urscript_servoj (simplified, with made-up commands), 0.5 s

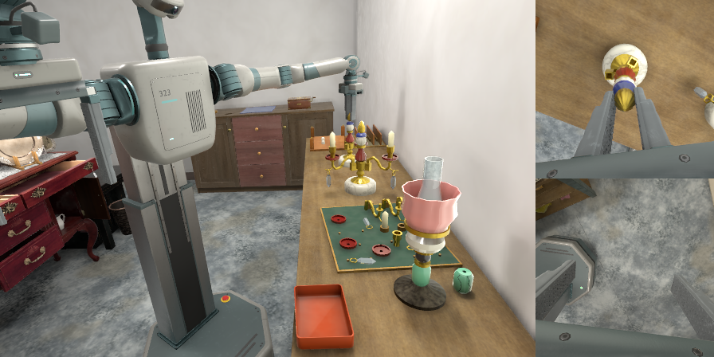R joints 107 76 -78 111 -74 115 -140, 454 -477 442, 0 0 -100, 0 -100 0, 128. L joints 111 102 -101 63 82 -96 25, 262 901 249, 0 0 -100, 89 -45 0, 25. Torso joints 789. Base. Camera 928 -608 594, -59 72 -37, 79 60 -9
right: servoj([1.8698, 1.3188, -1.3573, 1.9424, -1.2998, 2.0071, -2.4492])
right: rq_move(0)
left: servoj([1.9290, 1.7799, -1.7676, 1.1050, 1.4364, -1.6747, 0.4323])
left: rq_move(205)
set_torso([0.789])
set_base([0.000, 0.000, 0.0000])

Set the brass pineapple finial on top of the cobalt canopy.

right: servoj([1.8706, 1.3180, -1.3569, 1.9418, -1.2991, 2.0084, -2.4487])
left: servoj([1.9043, 1.7818, -1.7557, 1.1129, 1.4445, -1.6662, -0.8201])
left: rq_move(255)
set_base([0.000, 0.000, -0.0005])
